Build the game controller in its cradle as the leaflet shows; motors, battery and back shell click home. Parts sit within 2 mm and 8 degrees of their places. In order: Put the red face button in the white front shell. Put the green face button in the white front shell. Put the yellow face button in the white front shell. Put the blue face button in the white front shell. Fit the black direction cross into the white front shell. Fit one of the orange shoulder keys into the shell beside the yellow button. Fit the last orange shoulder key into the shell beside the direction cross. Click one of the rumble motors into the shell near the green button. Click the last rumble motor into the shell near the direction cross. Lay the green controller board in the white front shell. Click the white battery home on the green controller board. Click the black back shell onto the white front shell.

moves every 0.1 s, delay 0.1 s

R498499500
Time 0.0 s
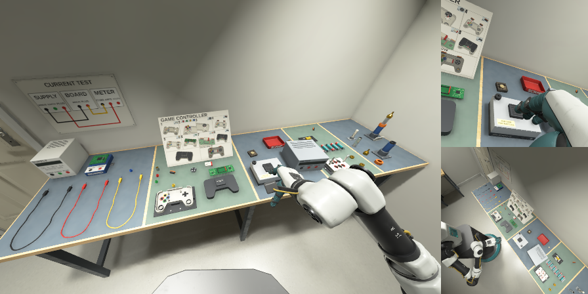C541 R543608327484596523518480596096t515488623i521606624m504606625r487607622l472604602e605604253

Rm500498500
Ri498500500m500481499r500489501l500498501
Ri496500500m500456485r500458494l502476507
Ri495500500m502445462r502437467l506446496
Rm502459456r503449447l507439468
Ri498500500m502482469r502476456l505461455
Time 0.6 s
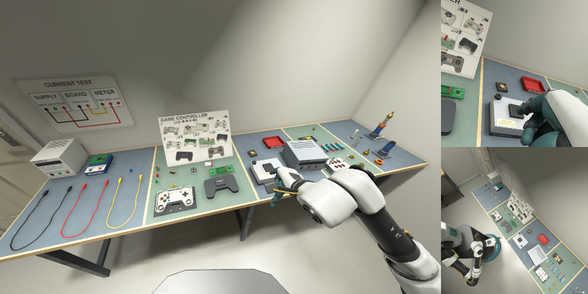C541 R543608327483596523518480596073t515488623i516605624m505548591r489543591l477550598e605604253

Rr501496479l501489465
Rm500499494l500501483
Rm500500495r500500498
Rr500501496l501500497 B500503502
B500509506
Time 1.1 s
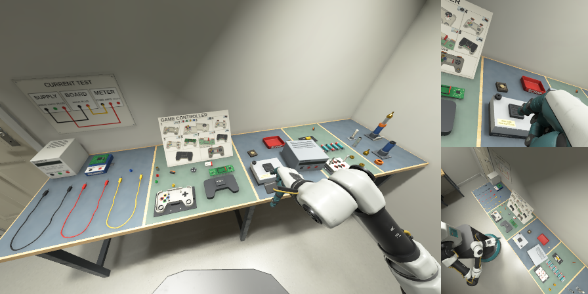C541 R543608327483596523518480596072t515488623i516605624m506544575r490539569l478539561e605604253

Rr500500498 B501519512
Rr500500499 B501529518
B501538524
B500546529
B500554533
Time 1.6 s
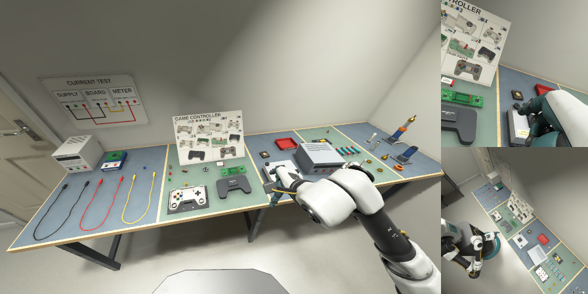C541 R542608327483596523518480596072t515488623i516605624m506544574r490540566l479539560e605605252

B500560537
B501565541
B500568544
B500572546
B500573546
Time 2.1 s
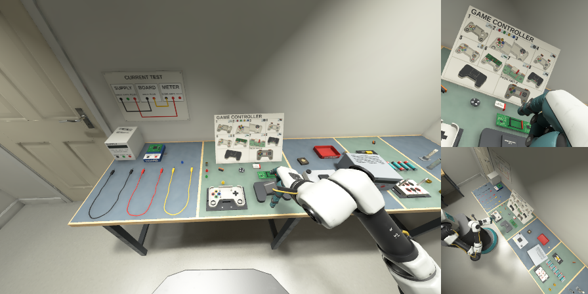C541 R542608327483596523518480596072t515488623i516605624m506544574r490540566l479539560e604604253

B500572546
B499571545
R500498499 B500568543
B500565541
B500559538
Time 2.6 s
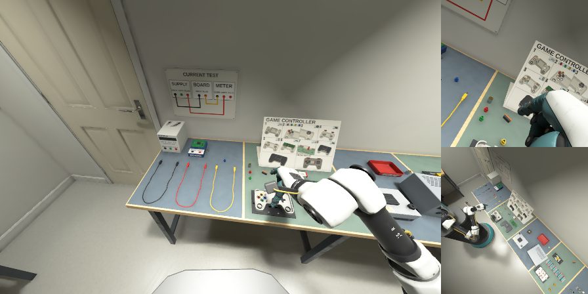C541 R543608327484596523518480596072t515488623i516605624m506544574r490540566l479539560e610603251

B500553534
B501546529
B501537523
B501528518
B500518512
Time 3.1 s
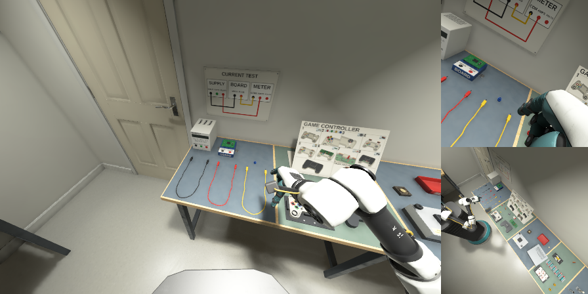C541 R544608327484596523518480596072t515488623i516605624m506544574r490540566l479539560e609603252

B500509506
hold
hold
hold
hold
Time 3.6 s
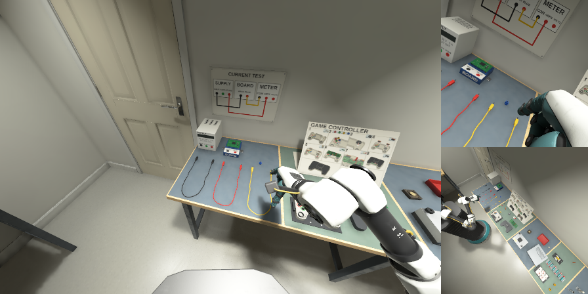C541 R543608327483596523518480596072t515488623i516605624m506544574r490540566l479539560e606603253

hold
hold
hold
R498498500500500502500
R496498501500500504500
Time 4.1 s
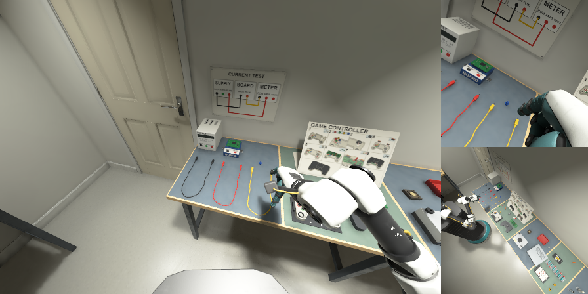C541 R543608327483596523518480596072t515488623i516605624m506544574r490540566l479539560e606603253

R494497501501500506500
R492496501501500507500
R491495500501500509500
R489494501500500511500
R488493501500500513500
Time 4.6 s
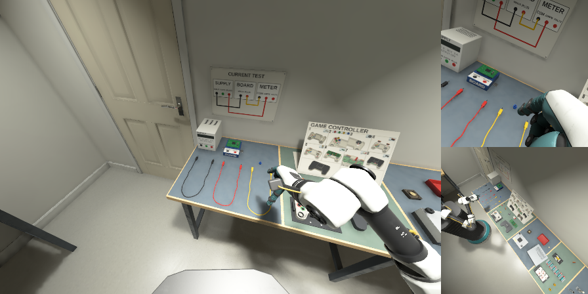C541 R539606327469592524521482596072t515488623i516605624m506544574r490540566l479539560e608600251

R487491500500500515500
R485490499500500517500
R484488499499501520500
R484486499498501522500
R484483499497501524500
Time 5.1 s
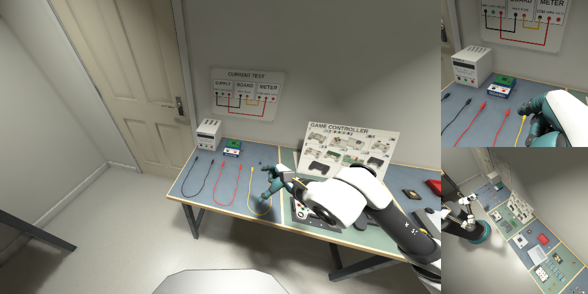C541 R532602327445581523526490596072t515488623i516605624m506544574r490540566l479539560e612596249

R485480498496502525500
R485477498494502528500
R486475499493503529500
R488471500492503531500
R491468501491504532500
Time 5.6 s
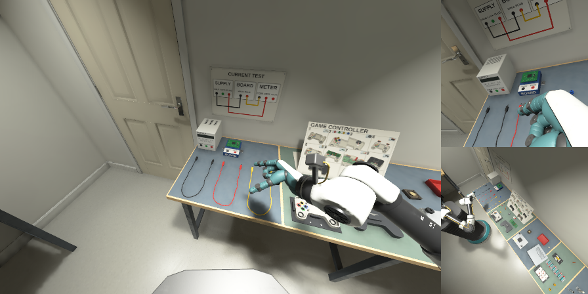C541 R524590326415549520529512595072t515488623i515605624m506544574r490540566l479539560e618585247

R494466503489505534500
R496463505488505536500
R500461508488505537500
R504459510487506538500
R508458512487506538500
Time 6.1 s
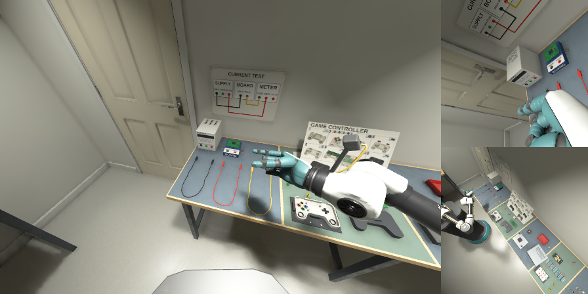C541 R524568329404490525517550585072t515488623i515605624m506544574r490540566l479539560e623568245

R512457515487506539500e503467499
R516457517487506540500e503469500
R520459519488506540500e501469501
R523460520489506540500e500468502
R527461520490506540500e499471505
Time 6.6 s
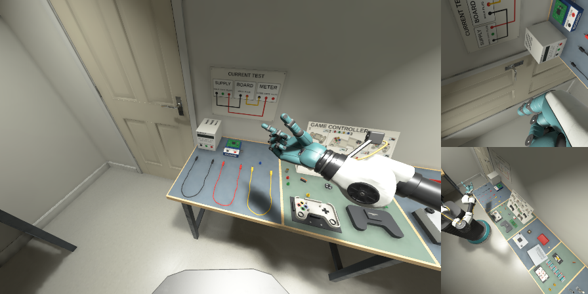C541 R535544338432439542483568571072t515488623i515605624m506544574r490540566l479539560e624550245

R530463520491506539500e497473506
R532465520493506539500e496472505
R534469519496506538500e496474507
R535471517498505537500e494477508
R536472515500505536500
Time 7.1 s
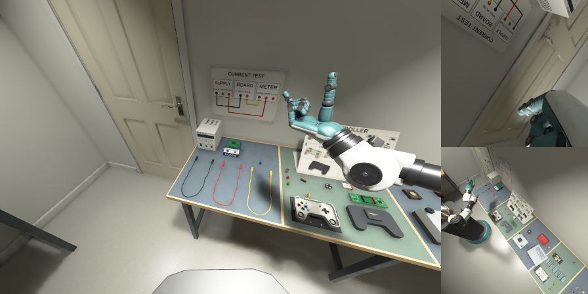C541 R554527348487417554448552567072t515488623i515605624m506544574r490540566l479539560e622534249

R535475513501504534500
R534477510503504532500
R532478508506504530500
R530480505508503528500
R527481503509502526500
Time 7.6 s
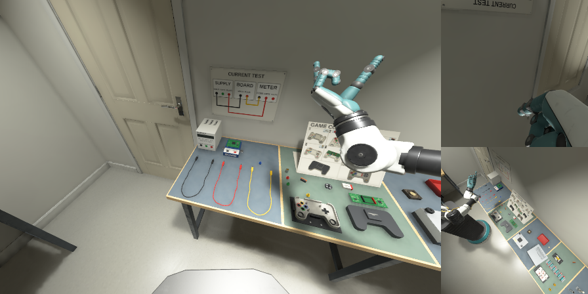C541 R572517353532419550433518572072t515488623i515605624m506544574r490540566l479539560e618524253

R526483501509502524500
R523484499510502521500
R519486498511502519500
R516486497511501516500
R513488496511501514500
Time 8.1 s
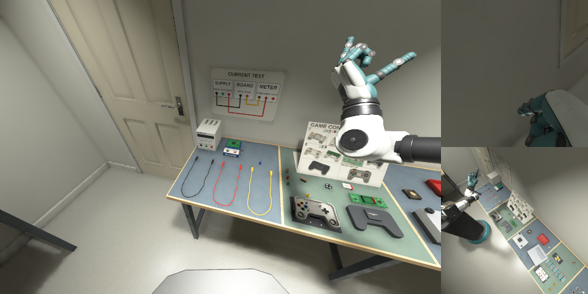C541 R586510353563431536435480574072t515488623i515605624m506544574r490540566l479539560e613515258

R511489495511501512500
R509490495510501511500
R507491495509501509500
R506492495508500507500
R504494495507500505500
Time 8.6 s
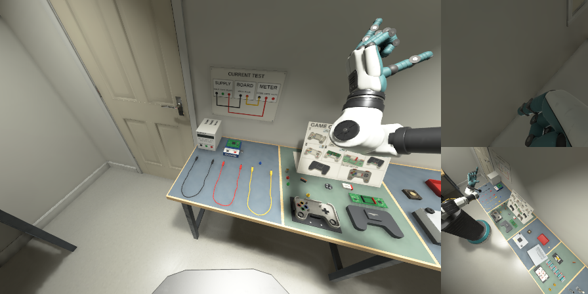C541 R593506350576440523443454568072t515488623i515606624m506544574r490540566l479539560e608509262

R502494496506500504500
R501495497505500503500
R500496498503500502500
hold
hold
